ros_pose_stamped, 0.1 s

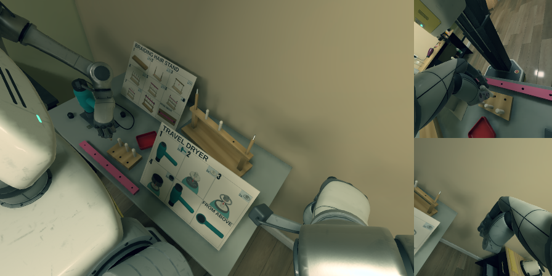R 366 -359 481, 23 -10 -97, 97 2 23, 0, tips 23 48 87, 19 51 134, 6 47 80, -10 43 71. L 298 335 162, 4 1 -100, 64 77 4, 2, tips 17 -41 134, 26 -63 136, 6 -55 134, -11 -44 62. Base. Camera 102 -264 861, 52 34 -78, 66 -75 11
right_pose: {position: {x: 0.3664, y: -0.3594, z: 0.4809}, orientation: {x: 0.699, y: 0.704, z: 0.047, w: 0.117}}
right_gripper: {position: 0.0000}
right_thumb: {thumb_x: 0.0225, thumb_y: 0.0479, thumb_z: 0.0867}
right_index: {index_x: 0.0190, index_y: 0.0513, index_z: 0.1344}
right_middle: {middle_x: 0.0064, middle_y: 0.0471, middle_z: 0.0804}
right_ring: {ring_x: -0.0105, ring_y: 0.0434, ring_z: 0.0711}
left_pose: {position: {x: 0.2979, y: 0.3352, z: 0.1616}, orientation: {x: 0.342, y: 0.940, z: 0.014, w: 0.018}}
left_gripper: {position: 0.0019}
left_thumb: {thumb_x: 0.0170, thumb_y: -0.0409, thumb_z: 0.1337}
left_index: {index_x: 0.0260, index_y: -0.0628, index_z: 0.1355}
left_middle: {middle_x: 0.0063, middle_y: -0.0553, middle_z: 0.1343}
left_ring: {ring_x: -0.0107, ring_y: -0.0444, ring_z: 0.0625}
base: {forward: 0.0000, left: 0.0000, turn_left: 0.000}

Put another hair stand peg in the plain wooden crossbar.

right_pose: {position: {x: 0.3665, y: -0.3597, z: 0.4808}, orientation: {x: 0.699, y: 0.704, z: 0.047, w: 0.116}}
right_thumb: {thumb_x: 0.0229, thumb_y: 0.0481, thumb_z: 0.0870}
right_index: {index_x: 0.0189, index_y: 0.0512, index_z: 0.1347}
right_middle: {middle_x: 0.0063, middle_y: 0.0470, middle_z: 0.0803}
right_ring: {ring_x: -0.0106, ring_y: 0.0432, ring_z: 0.0716}
left_pose: {position: {x: 0.3114, y: 0.3201, z: 0.2139}, orientation: {x: 0.302, y: 0.952, z: 0.032, w: 0.043}}
left_gripper: {position: 0.0000}
left_thumb: {thumb_x: 0.0169, thumb_y: -0.0495, thumb_z: 0.1310}
left_index: {index_x: 0.0239, index_y: -0.0543, index_z: 0.1325}
left_middle: {middle_x: 0.0063, middle_y: -0.0543, middle_z: 0.1338}
left_ring: {ring_x: -0.0107, ring_y: -0.0449, ring_z: 0.0614}
